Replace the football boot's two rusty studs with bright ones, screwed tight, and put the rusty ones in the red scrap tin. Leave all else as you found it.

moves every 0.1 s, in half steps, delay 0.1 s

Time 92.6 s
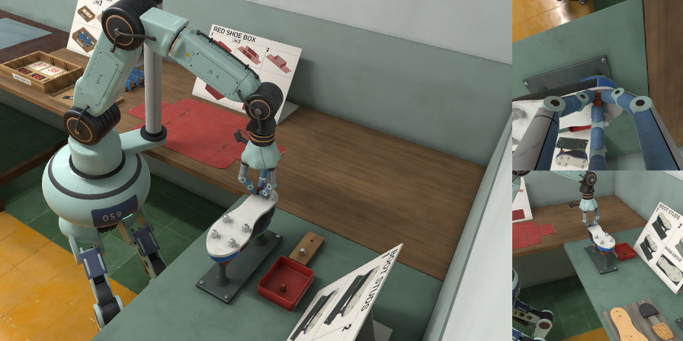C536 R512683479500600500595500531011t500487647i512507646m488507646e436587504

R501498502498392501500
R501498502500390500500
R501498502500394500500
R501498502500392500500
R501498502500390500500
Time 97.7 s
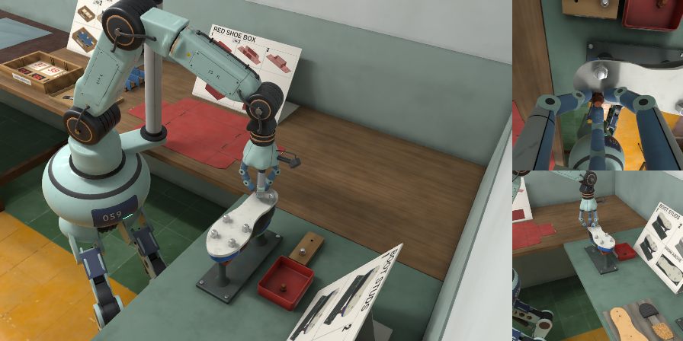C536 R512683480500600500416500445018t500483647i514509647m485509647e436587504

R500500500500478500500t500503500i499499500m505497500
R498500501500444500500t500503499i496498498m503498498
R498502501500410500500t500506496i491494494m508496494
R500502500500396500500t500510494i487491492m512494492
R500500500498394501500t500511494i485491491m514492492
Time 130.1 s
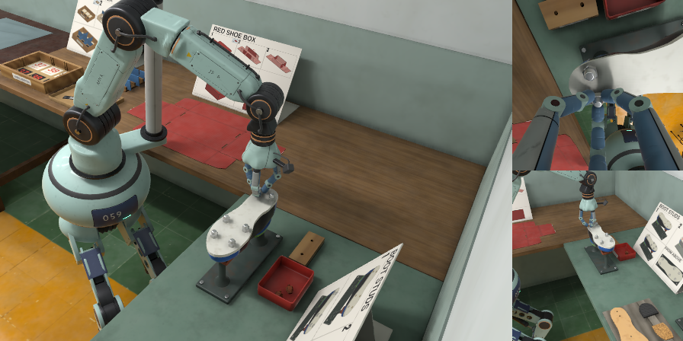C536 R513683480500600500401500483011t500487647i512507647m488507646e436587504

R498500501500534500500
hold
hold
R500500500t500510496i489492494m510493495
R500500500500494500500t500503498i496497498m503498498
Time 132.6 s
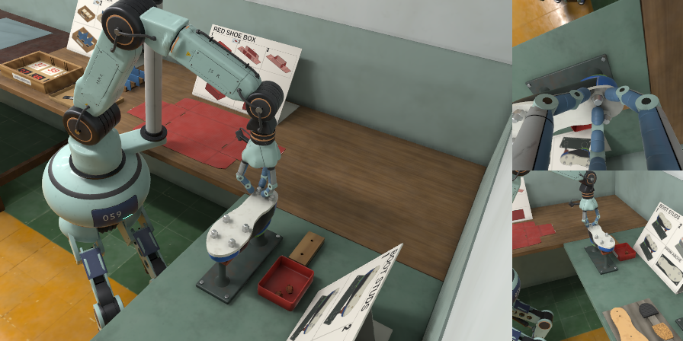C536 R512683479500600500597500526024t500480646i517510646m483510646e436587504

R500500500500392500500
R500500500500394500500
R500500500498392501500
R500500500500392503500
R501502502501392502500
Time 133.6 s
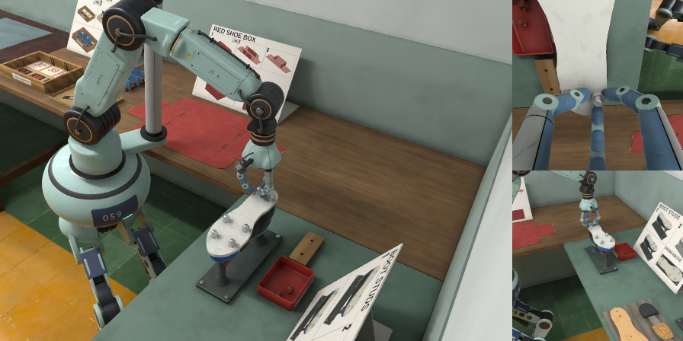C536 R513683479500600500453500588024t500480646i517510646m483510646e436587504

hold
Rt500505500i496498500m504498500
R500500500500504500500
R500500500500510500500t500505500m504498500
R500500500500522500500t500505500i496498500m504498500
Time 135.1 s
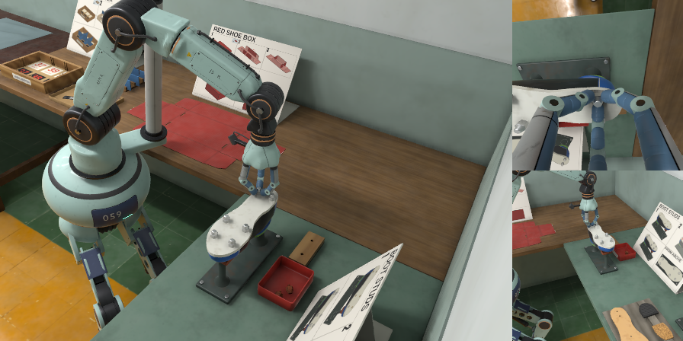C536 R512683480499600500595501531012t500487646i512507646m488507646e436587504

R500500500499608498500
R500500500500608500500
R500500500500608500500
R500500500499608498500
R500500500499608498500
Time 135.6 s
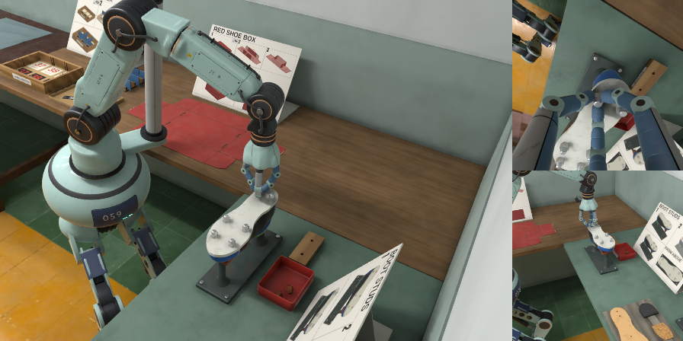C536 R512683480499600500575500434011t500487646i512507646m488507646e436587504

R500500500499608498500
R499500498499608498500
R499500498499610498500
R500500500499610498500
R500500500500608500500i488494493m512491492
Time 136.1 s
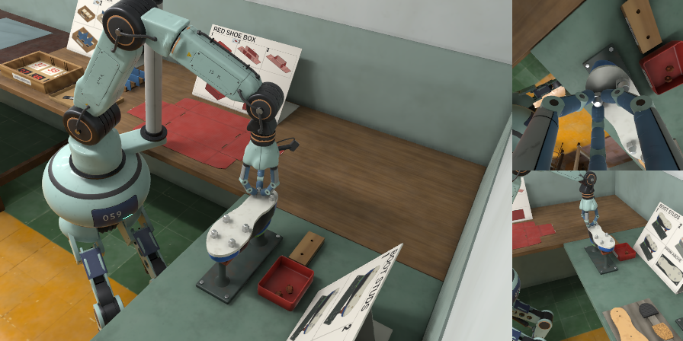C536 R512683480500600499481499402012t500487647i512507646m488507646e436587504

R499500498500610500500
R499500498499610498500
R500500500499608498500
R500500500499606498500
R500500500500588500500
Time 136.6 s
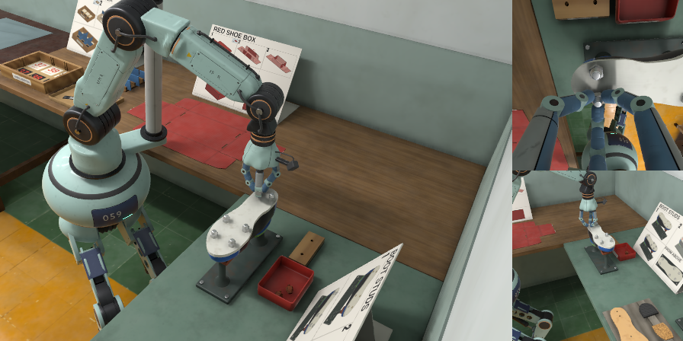C536 R512683480500600500406500466011t500487647i512507646m488507646e436587504

R498500501500564500500
R500500500500534500500
hold
hold
R497500500500498500500t500508496i491495495m509493495
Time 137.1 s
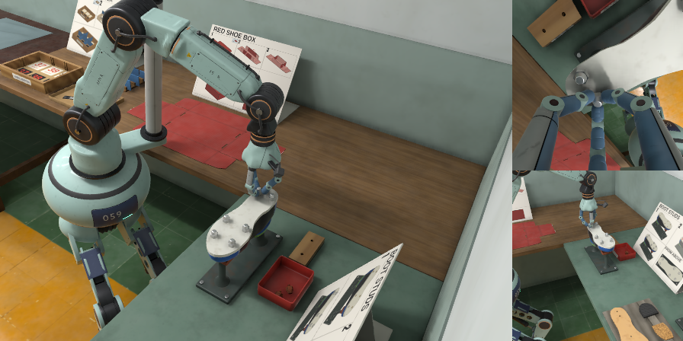C536 R512683480500600500400500505011t500487647i512507646m488507646e436587504

R497500500500494500500t500503499i497498499m503498499
R498498501500482500500t500499500i501501500m499501500
R498496501498464501500t500497500i503502500m498502500
R500496500498434501500t500496500i504502500m496503500
R500496500501406502500m497502500
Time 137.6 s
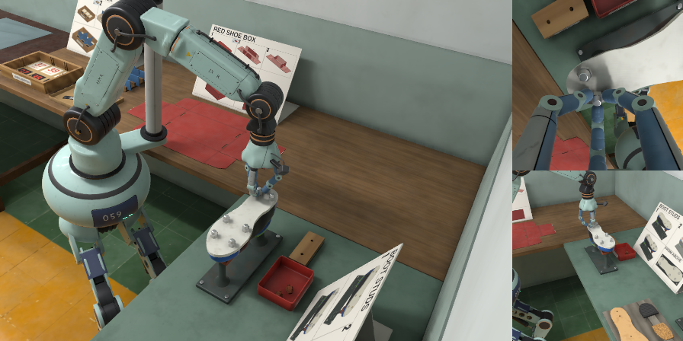C536 R512683480500600499401500484016t500483647i514508646m486508646e436587504

R500496500501394502500t500497500i502501500
R500498500501392502500m499501500
R500500500500390500500i501501500
R500500500500392500500
R500500500501392502500m499500500
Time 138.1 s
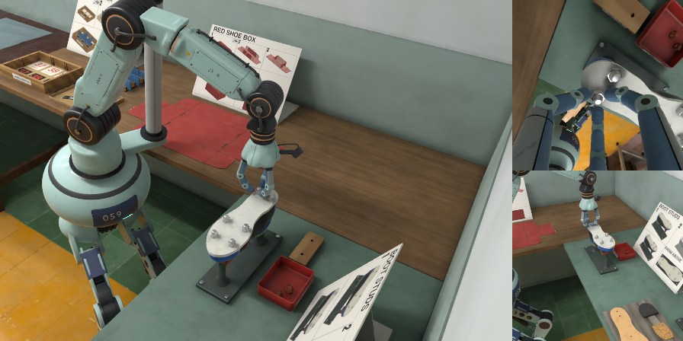C536 R512683480500600499460499408023t500480647i517510646m483510646e436587504

R500500500501392502500
R500500497501394502500
R499500498501392502500
R500500500500394500500
R501500502500392500500
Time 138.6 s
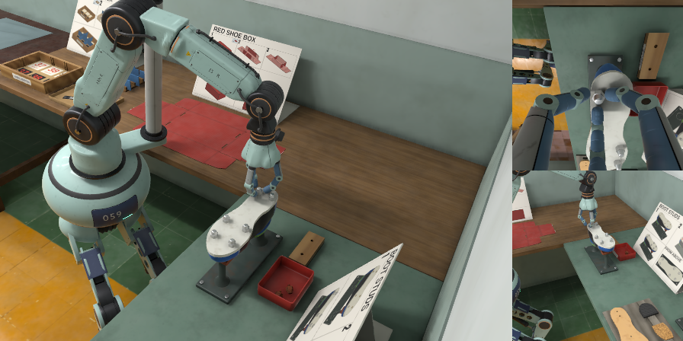C536 R512683479499600500557500418024t500480647i517510646m483510646e436587504

R500500500501390502500
R500500500501390502500
R500500500501392502500
R500500500500394500500
R500500500500392500500
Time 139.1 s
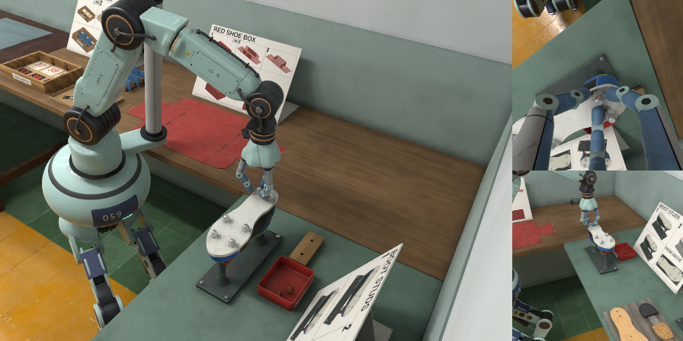C536 R512682480500600500600500506024t500480647i517510646m483510646e436587504

R500500500501392502500
R500500500501392502500
R500500500500392500500
R500500500500394500500
R500500500498392501500
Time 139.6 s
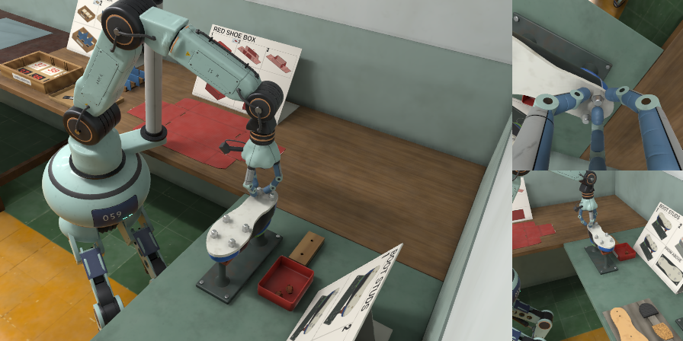C536 R512682479500600500546500589024t500480647i517510646m483510646e435587504

R500500500498394501500
R500502500501396502500
R500504500501414502500
R500504500500438500500
R500502500500466500500
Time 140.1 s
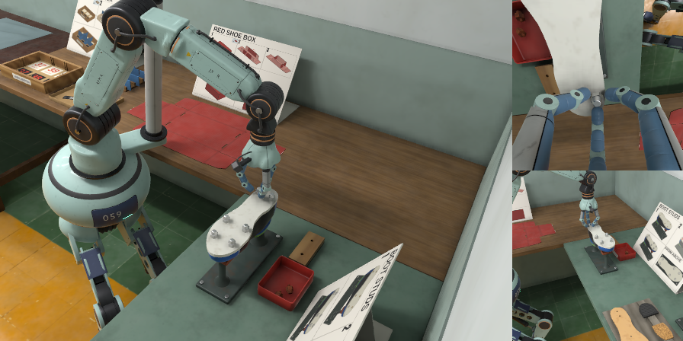C536 R512683479499600500460500591024t500480647i517510646m483510646e436587504

R500500500
hold
hold
Rt500506499i497498500m504498500
R503502500500504500500
R503504500500510500500t500505500i497498500m504498500
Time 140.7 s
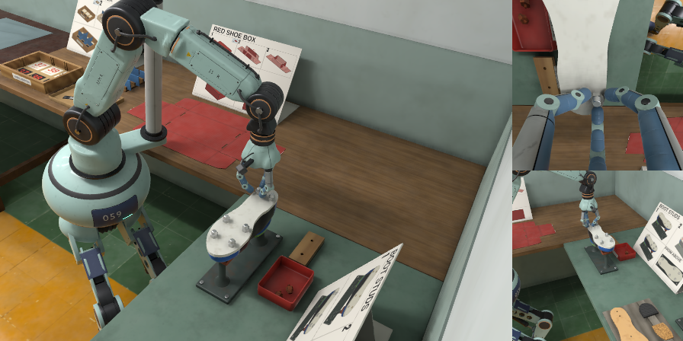C536 R512683480500600500452500587020t500483647i516510646m484509647e436587504

R500504500500520500500i496498500m504498500
R500502500500552500500t500499500i496498500m504498500
R500502500500584500500t500501500i500499500m500499500
R500502500499600498500t500506497i495497497m504496497
R500502500499600498500t500510495i490495494m509493494
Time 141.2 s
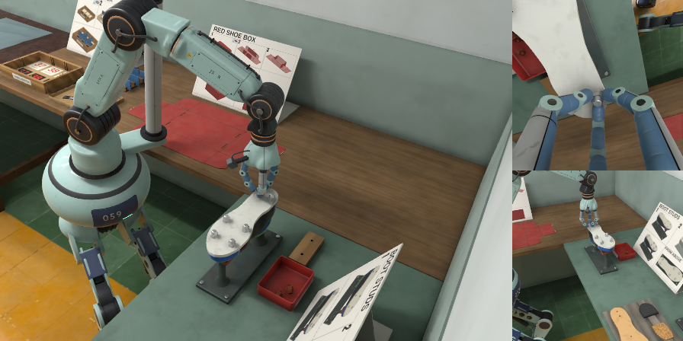C536 R513683480500600500497500600015t500484647i514507647m488508647e436587504

R500502500500602500500t500512494i486493492m512491492
R500500500500600500500i487494493m512492493
R500500500500602500500
R500500500499596498500
R500500500499582498500
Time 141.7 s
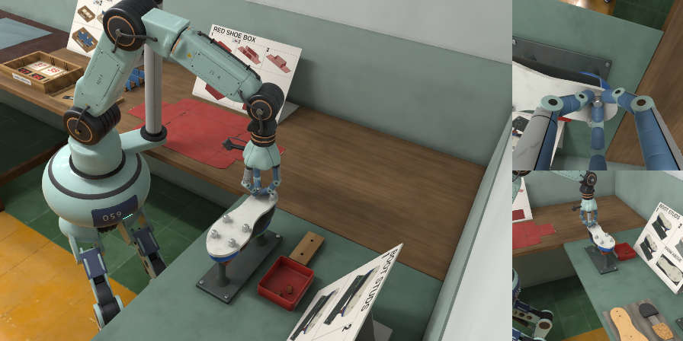C536 R512684479500600500580501560012t500486646i512507646m489507646e436587504

R500500500500562500500
R500500500501534502500
hold
hold
R500500500502506499500t500513494i486492492m514490491
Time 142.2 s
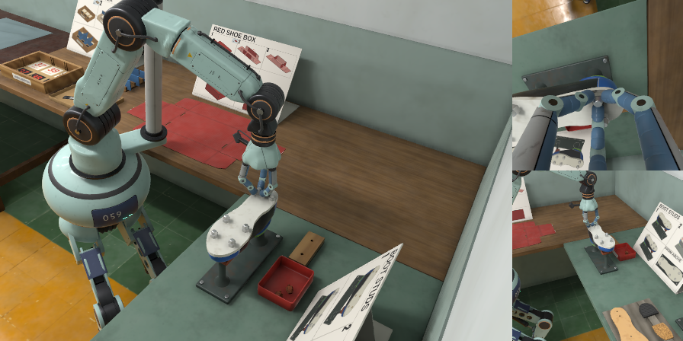C536 R512684479499600500597501526012t500486646i512507646m489507646e436587504

R500500500502512499500t500518490i479488486m520486486
R500500500500522500500m521486485
R501500502499530498500t500518490i479487485
R501500502499532498500
R500500500500532500500
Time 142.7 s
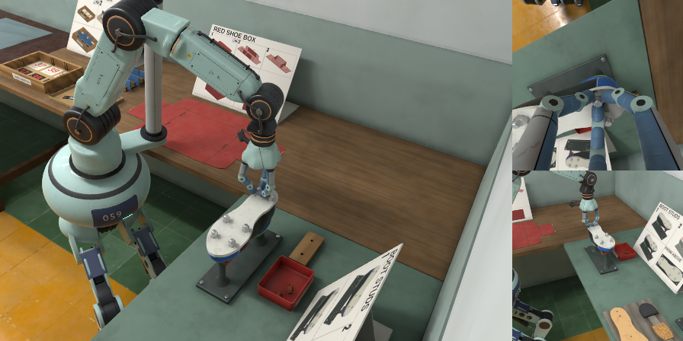C536 R512684479500600500600500507011t500487646i512507645m489507646e436587504

R500500500500534500500
R500500500500534500500
R500500500500534500500
R500500500500532500500
R500500500499532498500
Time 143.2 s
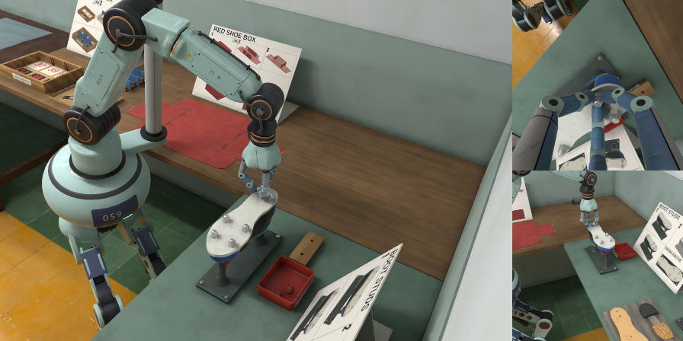C536 R512684479499600500597501476011t500487646i512507645m489507646e436587504

R501500502499534498500
R501498502502534499500
R500498500502532499500i479489486m520485485
R500500500500532500500
R501500502500534500500
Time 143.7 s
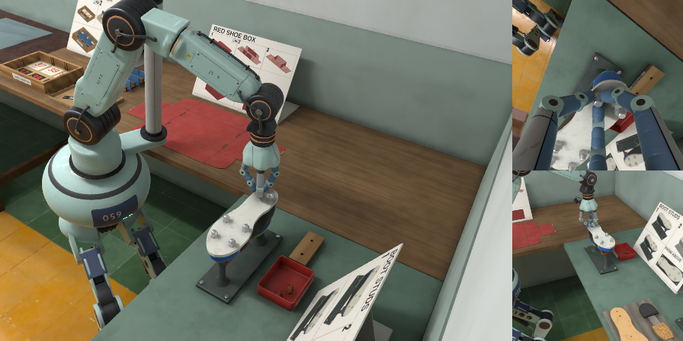C536 R512684479500600500585500447011t500487646i513506645m489507646e436587504

R501498502500534500500
R501498502500534500500
R501500502499534498500i477491486m518483485
R501500502499530498500
R501498502500520500500
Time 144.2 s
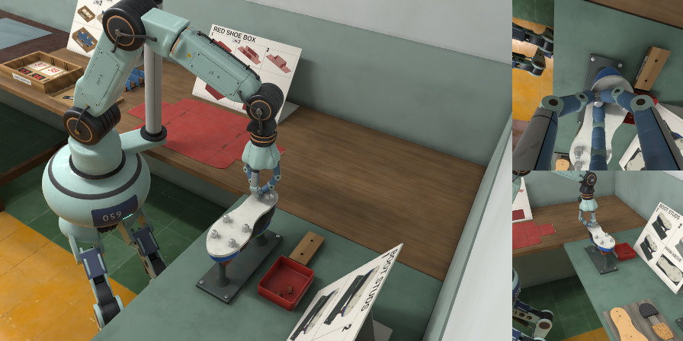C536 R512684479500600500564500423011t500487646i513505646m490508646e436587504

hold
Ri475492485m517481485
hold
Rt500514493i481493490m515488490
Rt500505498i493498497m505495497
R501498502t500499500i501500500m499500500
R503496500t500497500i502502500m497501500
R503492500t500495500i504502500m496502500
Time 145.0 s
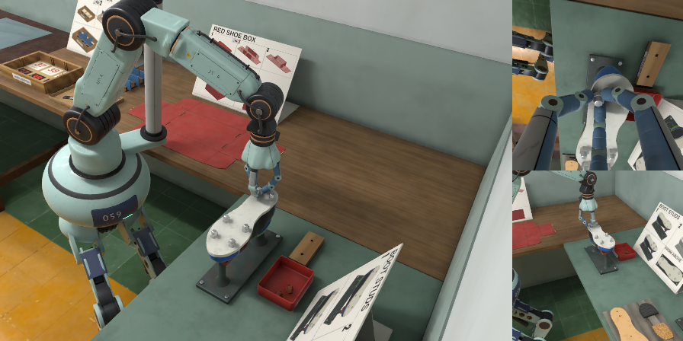C536 R512683479500600500560500420015t500485647i515506646m489510646e436587504

R500478500t500483499i514510500m484507500
R497462500t500477499i518512500m478510500
R492444496t500482500i514511500m482508500
R487430490t500492500m490504500
R471426479
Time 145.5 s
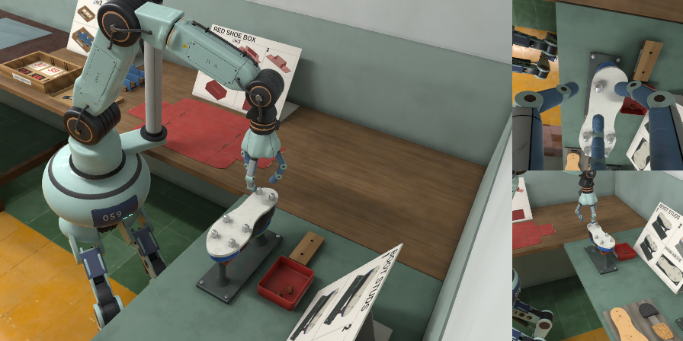C536 R511673479500600500560500420058t500462646i532518646m469519646e433585505

R454428470
R443434461
R439444456500500500500
R445458461
R457468470
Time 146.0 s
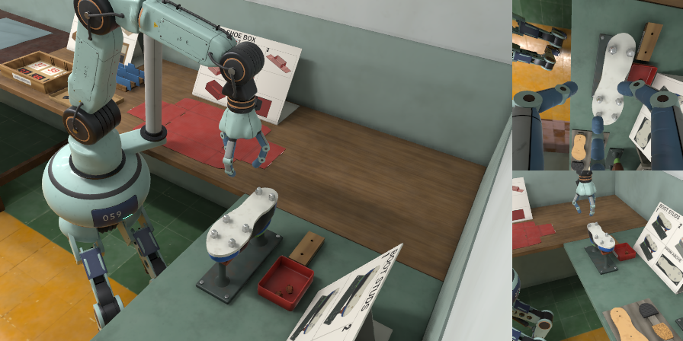C536 R498656469501600500560500420061t500461646i533519646m467519646e421580506

R469478479
R480488487
R490494493
hold
R502500499500500500500
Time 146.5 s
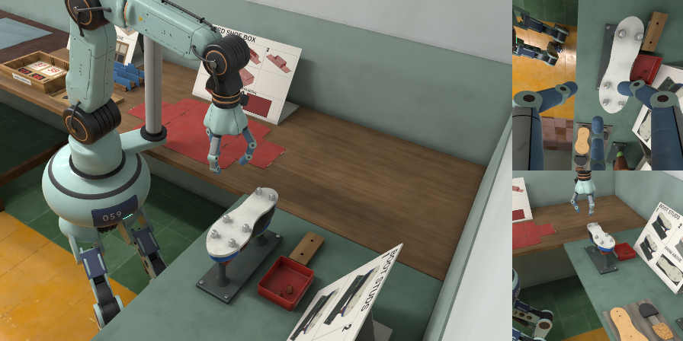C536 R492651465500600500560500420061t500461646i533519646m467519646e416578507

hold
hold
hold
hold
hold
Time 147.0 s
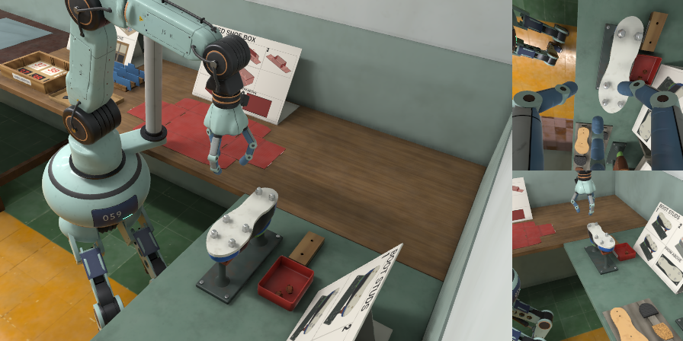C536 R492651465500600500560500420061t500461646i533519646m467519646e416578507

hold
hold
hold
hold
hold
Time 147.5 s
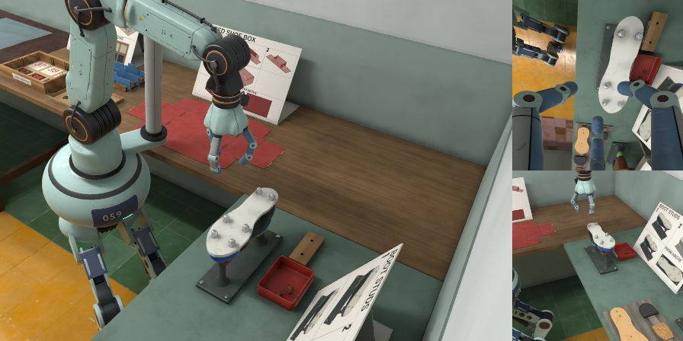C536 R492651465500600500560500420061t500461646i533519646m467519646e416578507

done
